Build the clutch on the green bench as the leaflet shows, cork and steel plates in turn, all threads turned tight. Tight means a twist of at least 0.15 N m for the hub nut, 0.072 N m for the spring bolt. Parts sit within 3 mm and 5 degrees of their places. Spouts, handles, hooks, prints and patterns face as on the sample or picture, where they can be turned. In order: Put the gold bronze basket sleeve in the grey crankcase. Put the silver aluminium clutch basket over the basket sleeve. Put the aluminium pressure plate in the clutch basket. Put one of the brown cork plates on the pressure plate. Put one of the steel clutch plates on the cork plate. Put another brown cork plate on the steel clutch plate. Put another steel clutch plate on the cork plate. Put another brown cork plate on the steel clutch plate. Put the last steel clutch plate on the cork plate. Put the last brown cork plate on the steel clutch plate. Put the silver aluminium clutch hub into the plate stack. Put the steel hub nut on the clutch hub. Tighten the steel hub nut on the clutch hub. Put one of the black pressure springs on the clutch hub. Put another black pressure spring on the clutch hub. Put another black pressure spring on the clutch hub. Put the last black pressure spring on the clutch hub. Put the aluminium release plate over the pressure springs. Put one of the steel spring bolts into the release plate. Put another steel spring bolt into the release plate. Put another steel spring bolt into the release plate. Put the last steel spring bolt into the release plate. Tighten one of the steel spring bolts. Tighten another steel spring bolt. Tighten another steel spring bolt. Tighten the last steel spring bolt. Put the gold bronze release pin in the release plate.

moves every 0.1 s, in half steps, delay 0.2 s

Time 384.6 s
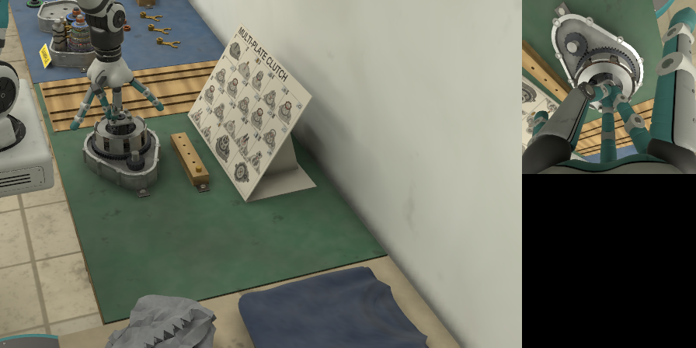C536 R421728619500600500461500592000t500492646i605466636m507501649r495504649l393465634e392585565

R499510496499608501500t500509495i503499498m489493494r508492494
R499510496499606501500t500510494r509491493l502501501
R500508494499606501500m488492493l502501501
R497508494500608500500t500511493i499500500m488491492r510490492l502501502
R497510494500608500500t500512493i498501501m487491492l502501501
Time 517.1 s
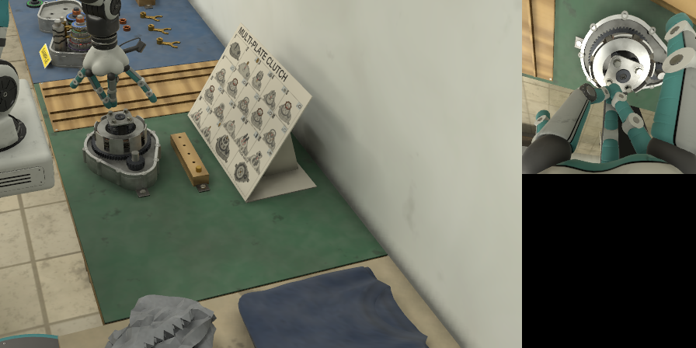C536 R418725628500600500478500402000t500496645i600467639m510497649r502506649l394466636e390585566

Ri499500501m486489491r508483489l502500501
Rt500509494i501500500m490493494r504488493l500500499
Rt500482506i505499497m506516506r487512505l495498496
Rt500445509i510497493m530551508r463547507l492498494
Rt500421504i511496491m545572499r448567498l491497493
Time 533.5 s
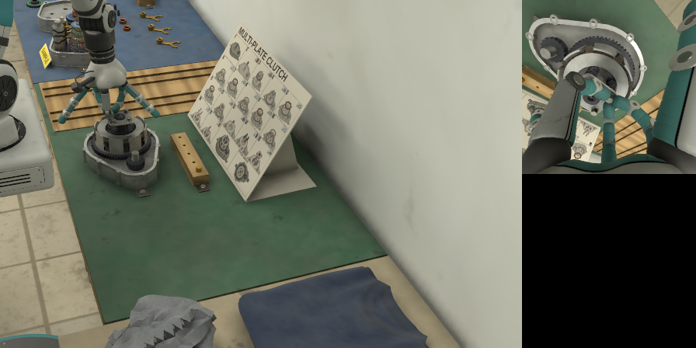C536 R418735628507600496490505599009t500490633i612463629m508511633r492511633l388464630e392589575

Rt500516485m488485485r511485485l506502506
R503500503i494502505l507502506
R500500506501508501500i494502505l508502506
R500502506503522500500i494502504r512486485
R499502507504532499500i494502504l505501503
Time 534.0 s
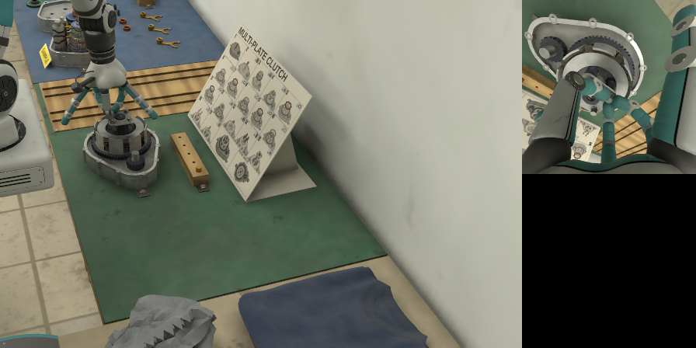C536 R418735628507600496490504599007t500489632i606465635m508510633r493509633l394466635e392589576

R497502508503536497500i494502504l505502503
R496502510501538499500i494502504m487487485l505502503
R496502510504536499500i493502504l506502504
R496502510504528499500i495502503r510486485l506502503
R496500510501516499500
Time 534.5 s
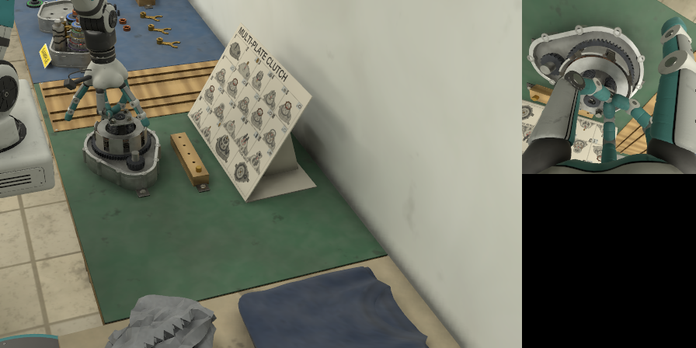C536 R418735628506600496520503598007t500489632i597468642m509507632r494509633l403468641e392590576

Ri497501502m486489485
Rm486489486l503501501
hold
R497500508t500509493i500500499m493494493r506492493l501500501
R500500503t500501500i501500499m501500500r501500500l498499499
R501500499t500499500r500501500
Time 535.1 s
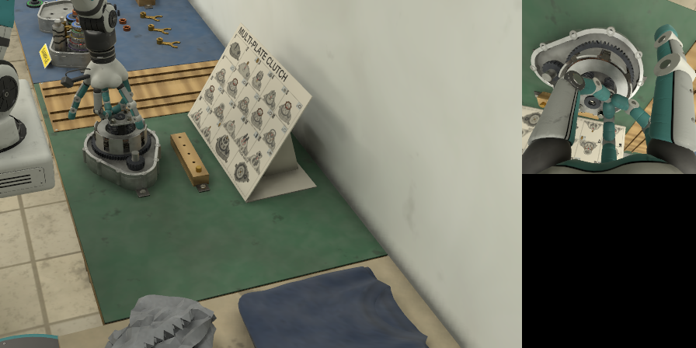C536 R418735629506600496529502596006t500488632i591470645m508507632r493509633l410471644e392590576

R501500496m501501500
R503500494t500499500m501502500r499501500
Rt500498500m501502500r499501500
Rt500496500m502504500r497503500
R500500497r497504500
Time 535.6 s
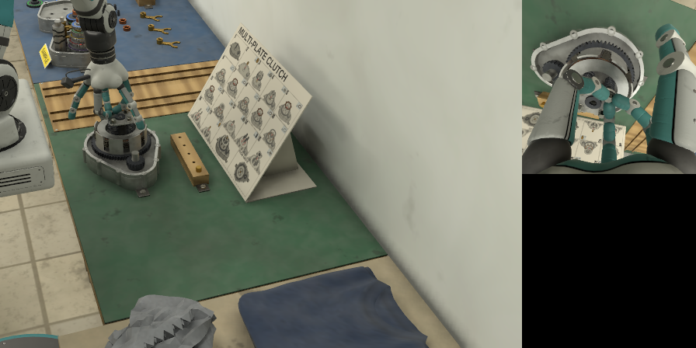C536 R418735628507600497529501596009t500487632i592470644m509508632r493510633l408470643e392590576

Rt500499500m502504500
R500492497m501501500r497503500
R500478500501502501500r497502501
R504474501501518501500i504498498m500500501l497499498
R510482501501542501500i511496493m499501500r500499500l489497494
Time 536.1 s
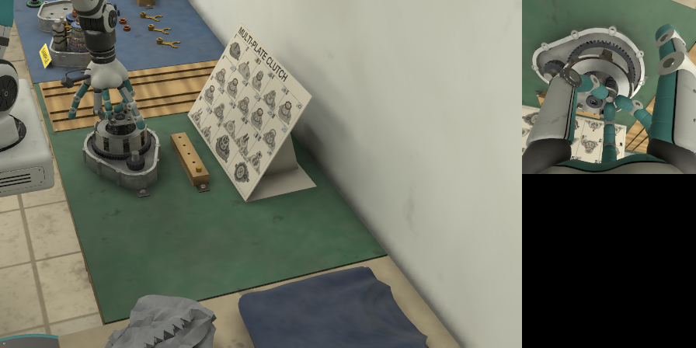C536 R418734628507600497529501596017t500484632i592470644m511512632r490514632l408470643e392589575

R514494503501558501500i515495491l487496492
R516498504501562501500t500499501i513496491l487496491
R516498504500564503500i511497491m499501500l489497492
R514498503500564503500i507498494l492497493
R514500503499564501500
